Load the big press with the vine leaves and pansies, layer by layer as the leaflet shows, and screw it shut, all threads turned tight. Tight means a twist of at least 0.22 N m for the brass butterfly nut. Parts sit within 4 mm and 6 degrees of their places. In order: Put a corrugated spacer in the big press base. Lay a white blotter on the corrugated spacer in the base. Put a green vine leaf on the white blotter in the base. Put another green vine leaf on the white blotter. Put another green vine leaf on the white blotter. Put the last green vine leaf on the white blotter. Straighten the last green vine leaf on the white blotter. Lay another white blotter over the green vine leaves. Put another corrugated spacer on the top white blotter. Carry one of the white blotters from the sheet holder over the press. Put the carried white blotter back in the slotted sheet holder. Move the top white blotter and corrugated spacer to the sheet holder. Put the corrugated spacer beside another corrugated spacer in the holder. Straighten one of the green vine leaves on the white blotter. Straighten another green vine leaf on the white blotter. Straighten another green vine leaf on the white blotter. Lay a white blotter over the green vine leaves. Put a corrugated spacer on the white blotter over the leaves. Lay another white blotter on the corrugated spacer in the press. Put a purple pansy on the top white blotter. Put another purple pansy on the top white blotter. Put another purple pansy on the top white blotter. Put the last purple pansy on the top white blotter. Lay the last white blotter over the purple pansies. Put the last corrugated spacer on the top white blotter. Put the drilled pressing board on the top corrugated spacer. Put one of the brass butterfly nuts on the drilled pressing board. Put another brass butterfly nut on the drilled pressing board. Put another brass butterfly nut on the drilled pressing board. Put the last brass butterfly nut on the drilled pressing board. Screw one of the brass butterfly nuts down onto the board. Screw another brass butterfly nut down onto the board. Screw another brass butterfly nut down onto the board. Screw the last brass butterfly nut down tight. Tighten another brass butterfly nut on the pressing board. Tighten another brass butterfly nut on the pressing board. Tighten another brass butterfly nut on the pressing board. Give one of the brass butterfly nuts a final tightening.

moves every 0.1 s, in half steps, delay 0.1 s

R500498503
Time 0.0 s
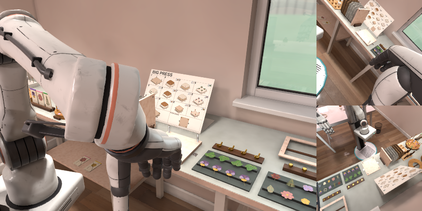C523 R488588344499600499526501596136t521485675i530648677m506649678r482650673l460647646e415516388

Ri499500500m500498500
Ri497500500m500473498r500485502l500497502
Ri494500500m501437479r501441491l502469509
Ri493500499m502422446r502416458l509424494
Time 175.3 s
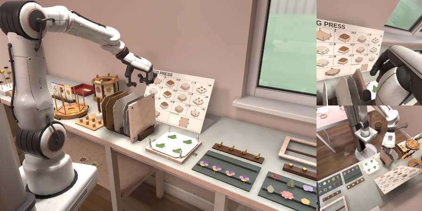C523 R479598544500599516597497523026t523533655i523600656m509562605r486557594l470556585e410510428

B483440501
B484445500
B486452500
B488462500
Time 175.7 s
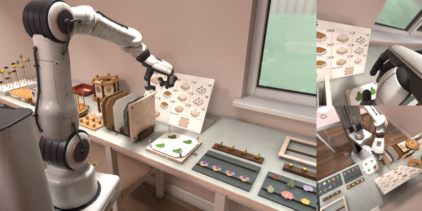C523 R502598530499599516597497523026t523533655i523600656m509562605r486557594l470556585e432510414

B491471500
B495482500
hold
hold
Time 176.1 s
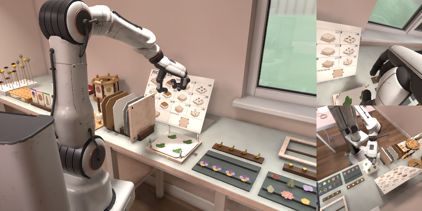C523 R514597522499599516597497523026t523534655i523600656m509562605r486557594l470556585e444510406

hold
hold
hold
R501518499
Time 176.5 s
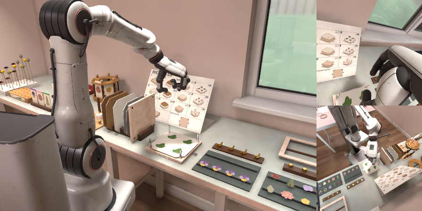C523 R513598523499599516597497523026t523534655i523600656m509562605r486557594l470556585e444510407

R500542500
R501570501500502500500
R503584503
R501594501
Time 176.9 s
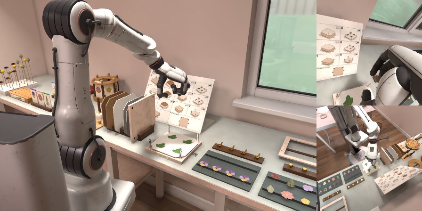C523 R514606523499599516597497522026t523534655i523600656m509562605r486557594l470556585e446510410

R500598503501502499500
R500600503
R503596503
R501588501
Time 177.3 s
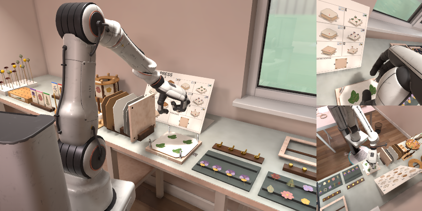C523 R514628524499599516598497522026t523534655i523600656m509562605r486557594l470556585e449512419

R500578503501502499500
R499568501
R497560500
R497548500
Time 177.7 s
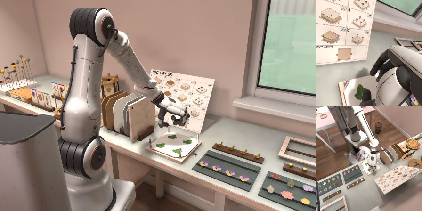C523 R514646525499599516598497521026t523534655i523600656m509562605r486557594l470556585e454516430

R497540500
R497522500
hold
hold
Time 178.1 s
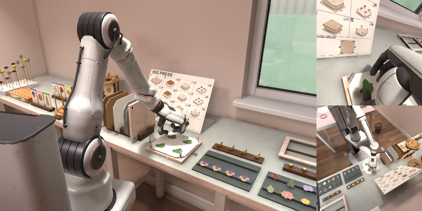C523 R513655525499599516598497521026t523534655i523600656m509562605r486557594l470556585e456518435

hold
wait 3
R500498500
hold
hold
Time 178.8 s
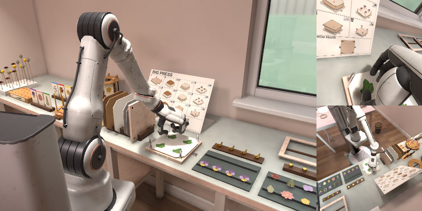C523 R513654525500599516598497521026t523534655i523600656m509562605r486557594l470556585e456518435

hold
R496510496
R495520494499500501500
R497522494
R500514497
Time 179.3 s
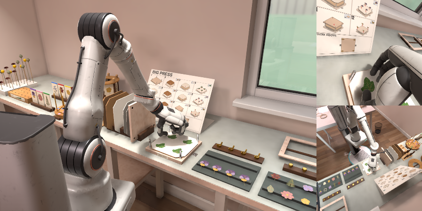C523 R513657525499599516598498521026t523534655i523600656m509562605r486557594l470556585e456519437

R500508497
hold
hold
Rt501506500i501495500
hold
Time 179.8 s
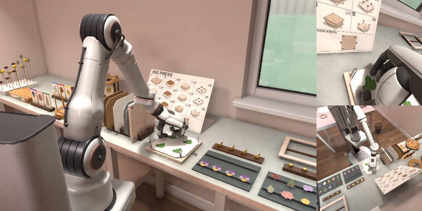C523 R513659525499599516598498521026t523534655i523600656m509562605r486557594l470556585e457520438

Ri501495500
Rt500498500i500499500
Rt500499499i500498499m500499498r500500498l500500499
Rm500499497r500500497l500500497
Rt500501500m500500496r500501496
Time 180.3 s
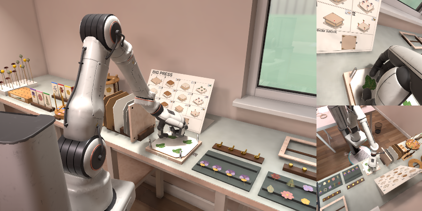C523 R513659525499599516598498521021t524536654i524596656m509562604r486557593l470556584e457520438

Ri500498500m500500497l500501497
R497498500m500500498
R494500500r500500499
R493500501m500500499
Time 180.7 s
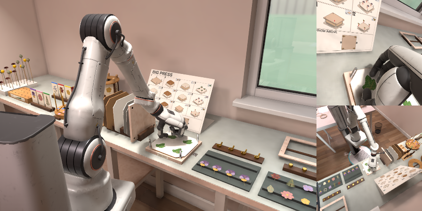C523 R513659525499599516598498521021t524536655i524595657m509562601r486558590l470557581e457520438

R493500504
R493500504
hold
hold
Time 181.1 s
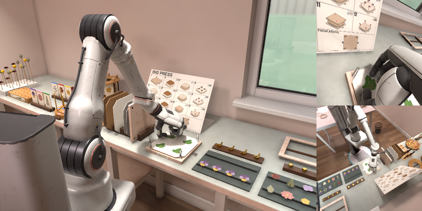C523 R511659526499599516598498521021t524536655i524595657m509562600r486558589l470557580e456520438

hold
Rt500501500i500499500
Rt500500501i500499500
R499498499t500499500i500501500
Rt500498500i500502500
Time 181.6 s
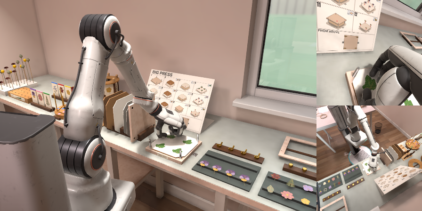C523 R511659526499599516598498521021t524537655i524596657m509562600r486558589l470557580e456520438

Rt500497500i500503500
Rt500496500i500503500
hold
Rt499497500
hold
Rt499498500
hold
R501498499t500499500
R501496499
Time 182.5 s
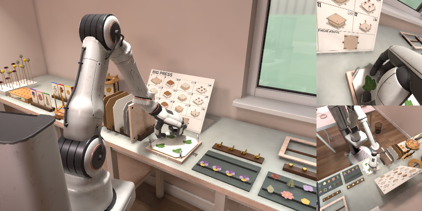C523 R511659526499599516598498521028t523531654i524599657m509562600r486558589l470557580e456520438

Rt500501500i499501500
Rt501502500m500500503r500500502l500499502
Rm500500504r500500503l500500502
Rm500500504l500500502
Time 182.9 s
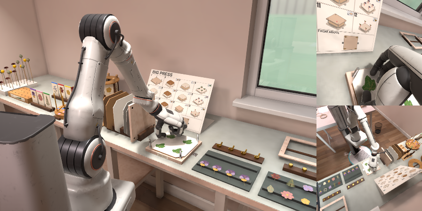C523 R511659526499599516598498521027t523532654i523600657m509562601r486558590l469556581e456520438

R500492497m500500503r500500503l501500502
R499480496
R500464486i500500499
R502450470499500499500l500499501
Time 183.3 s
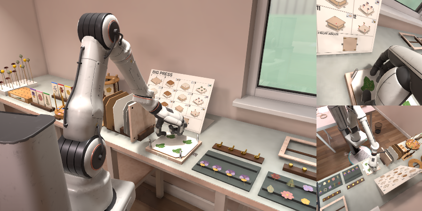C523 R511656525499599516598498521027t524533654i523600657m509562605r486558593l470556584e455519437

R509450451496500498500
R511470432490500498500
R514488418486500500500
R513498417484500498500
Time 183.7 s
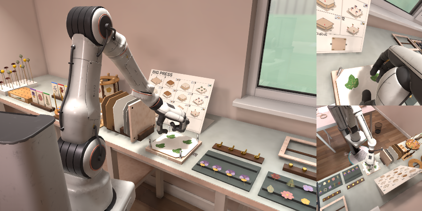C523 R513648516501599512598497521027t524533654i523600656m509562605r486558594l470555585e452514426

R513504417486500497500
R511514424487500498500
R510524441490502498500
R507534461
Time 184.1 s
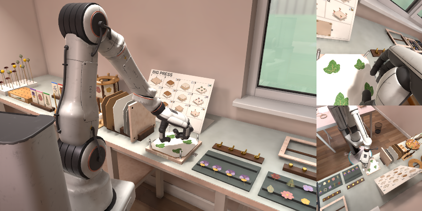C523 R516650496502600502598498521027t524533654i523600656m509562605r486558594l470555585e451512418

R503530480
hold
R499502499
hold
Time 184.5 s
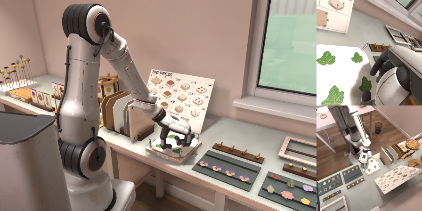C523 R517655492503600501598497521027t524533654i523600656m509562605r486558594l470555585e452513420

hold
R501510499501498499500
R501518499
R501520499503498500500
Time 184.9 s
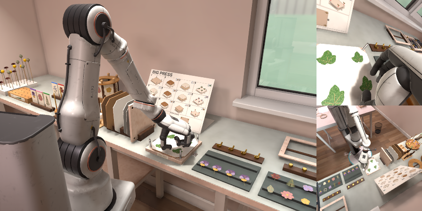C523 R517656492503600501598497521027t524533654i523600656m509562605r486558594l470555585e452513420

R500514500
hold
hold
hold
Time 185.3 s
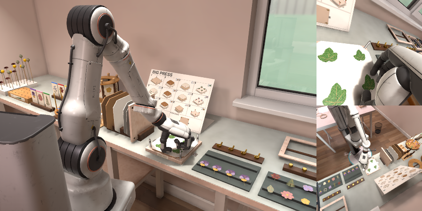C523 R517659493503600502597497522027t524533654i523600656m509562605r486558594l470555585e454514423

Rt501507500i501496500
hold
Ri500496500
Ri500496500
Ri500496500
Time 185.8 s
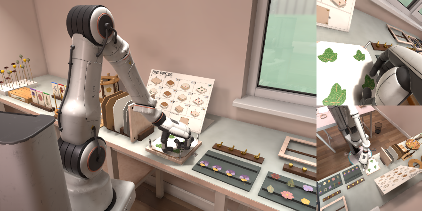C523 R517659492503600502597497522018t525539654i524596656m509562605r486558594l470555585e454514423

Rt500501500i501496500
Rt500502500i501496500
Rt500503500i501496500
Rt500503500i500496500
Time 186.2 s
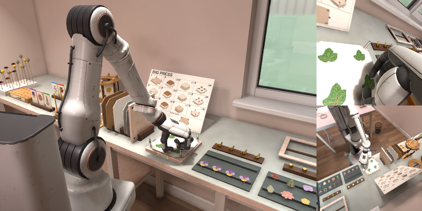C523 R517659493503600502597497522015t525541654i525592656m509562605r486558594l470555585e454514423

Rt500503500i500496500
Rt500503500i500496500
Rt499503500i500496500
Rt499503500i500496500
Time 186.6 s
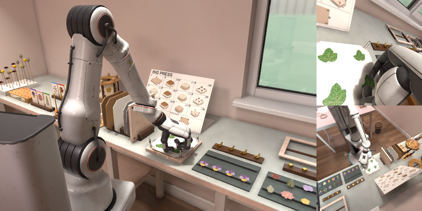C523 R517659493503600502597497522009t525544654i525587656m509562605r486558594l470555585e454514423

Rt500503500i501495500
Rt500504500
Rt500504500i500495500
Rt500504500i500495500
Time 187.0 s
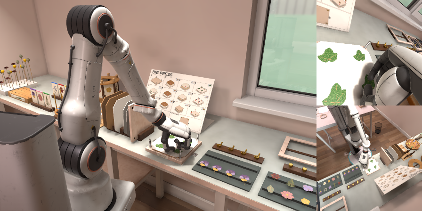C523 R517659493503600502597497522002t524548655i526582656m509562605r486558594l470555585e454514423

Rt500504500i500495500
Rt500504500i500495500
Rt500504500i500496500
Rt500504500
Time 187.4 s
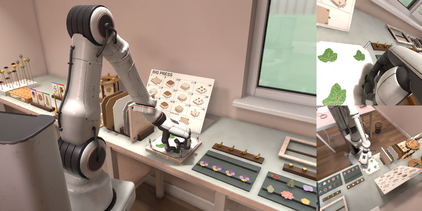C523 R517659493503600502597497522000t524552655i526577657m509561605r486558594l470555585e454514423

Rt500504500i500498500
Rt500505500i500499500
Rt500501499i500498499r499500499l500500499
R500500497t500501499m500500498r499500498l500501498
R502500493500502500500m500500496r500500497l501501497
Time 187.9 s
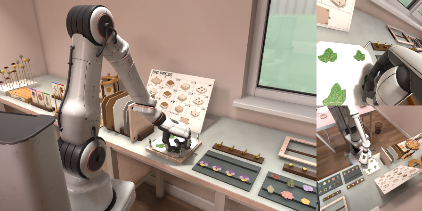C523 R517659493503600502597497522000t524557655i526575657m509561605r486558594l470555585e454514423

R502500493r500500497l501501497
Rm500500497r500500497
Ri500498499
Rl500500499
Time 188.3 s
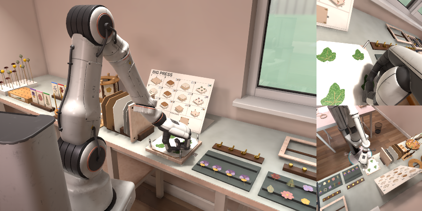C523 R517659492503600502598497521000t524556655i527574657m509562601r486557590l470556581e454514422

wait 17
Ri500499499
hold
hold
R499498499
R499496499
R499494499
R500494500
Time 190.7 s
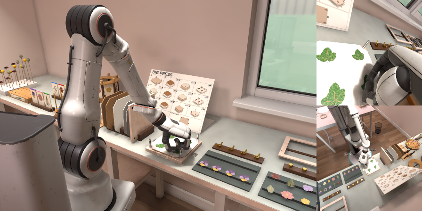C523 R517658492503600502598497521000t524556655i527574656m509562600r486557589l469556580e454513422

R501494499
hold
hold
hold
R499494499t500498499i500502500
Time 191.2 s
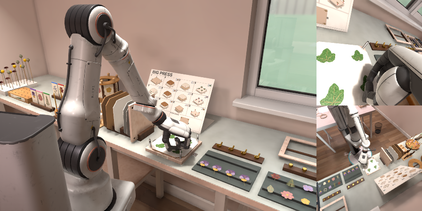C523 R517657492503600502598497521000t524556655i527574656m509562600r486557589l469556580e453513421

R499490499t500489501i499513501m499500502r500500502l501500502
R500486500t500481502i498520500m499500503r500500503l500500502
R500486500t499479501i497520500l500500502
R500488500i498515500m500500503r500500503l500500502
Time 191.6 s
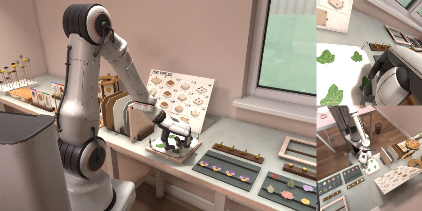C523 R517655492503600502598497521012t524543656i525590657m509562603r486557591l469556582e452513420

Rt500494499m500500503
Rt500499499l501499502
R500498497i500500499
hold
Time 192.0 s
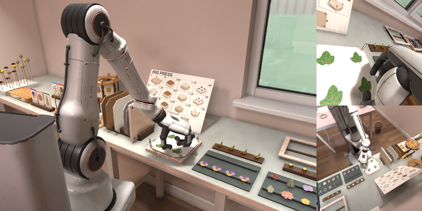C523 R517654492503600502598497521027t523533655i524601657m509562606r486557594l470556584e452512419

hold
R499490501496490501500
R500480503493480504500
R500472503490472507500
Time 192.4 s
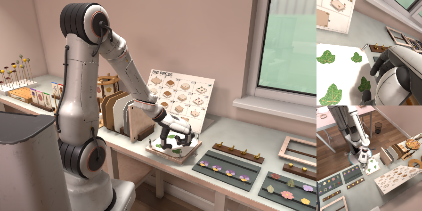C523 R517653492502600500596498526026t523533655i524600656m509562606r486557594l470555585e452512418

R497472503490470507500
R497474503493470507500
R497476503494472508500
R496478504496474507500
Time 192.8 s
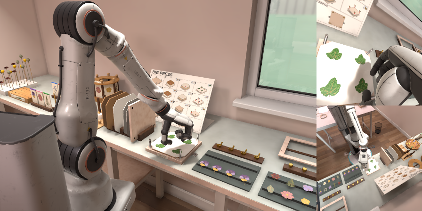C523 R516647492498600493588505546026t523533655i524600656m509562606r486557594l470555585e450511413

R494482505496476507500
R493486507496476507500
R491486508498476507500
R487488509500476506500
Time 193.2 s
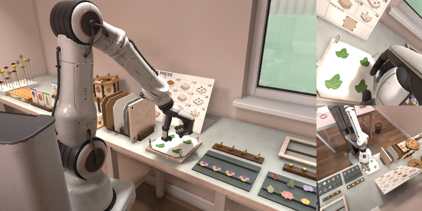C523 R515644493496599490580510560026t523533655i524600656m509562606r486557594l470555585e449511410

R486492508500478506500
R486494508501478507500
R487496509501476507500
R486498511503476506500
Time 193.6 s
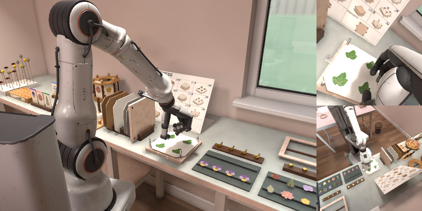C523 R513642495494599488568513572026t523533655i524600656m509562606r486557594l470555585e449511409

R484500509503476506500
R484500509503476506500
R483500511503474506500
R483500511504474504500
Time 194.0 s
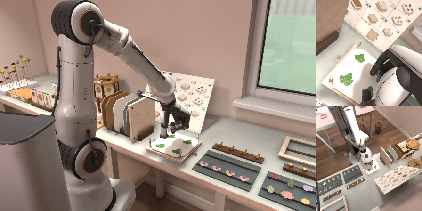C523 R509642498492599488551514585026t523533655i524600656m509562606r486557594l470555585e450511410

R483502511507474504500
R481504509507472504500
R481506509508470503500
R480510511510470502500
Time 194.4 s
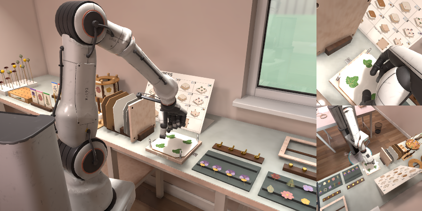C523 R506643500493599489534513593026t523533655i524600656m509562606r486557594l470555585e451511411

R480514511510468502500
R483516508510466499500
R486520505511466498500
R487526504511466498500
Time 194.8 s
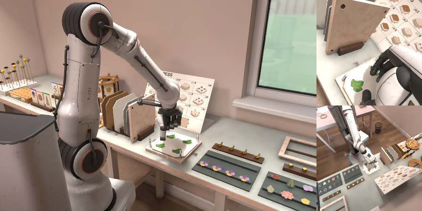C523 R502646503496600495508505600026t523533655i524600656m509562606r486557594l470555585e454512414

R490530504513468496500
R493532501510476496500
R493532498506484497500
R496522498503492497500
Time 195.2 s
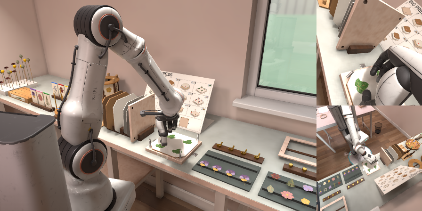C523 R500653504499600501487498599026t523533655i524600656m509562606r486557594l470555585e460514418

hold
hold
hold
R500510497
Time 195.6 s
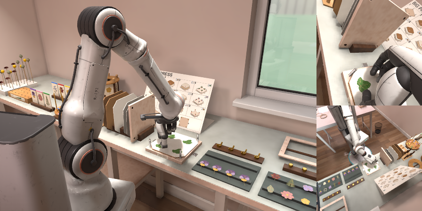C523 R500655504500600502485498599026t523533655i524600656m509562606r486557594l470555585e461514420

R503520494501498501500
R503522494
R500516497
R499508499
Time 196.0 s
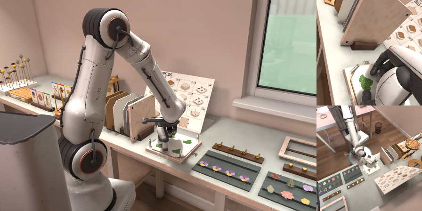C523 R500658503499600503484497599026t523533655i524600656m509562606r486557594l470555585e464516422

hold
hold
hold
hold
R499500499
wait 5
R500500500
hold
hold
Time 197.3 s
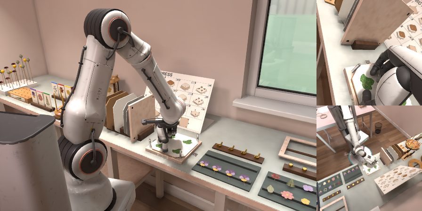C523 R500659503499600503484497599026t523533654i524600656m509562606r486557594l470555585e465516423

R499500499t501504500i500498500
Rt501506500i500496500
Ri500496500
Ri501496500
Rt500502500i500496500
Ri500496500
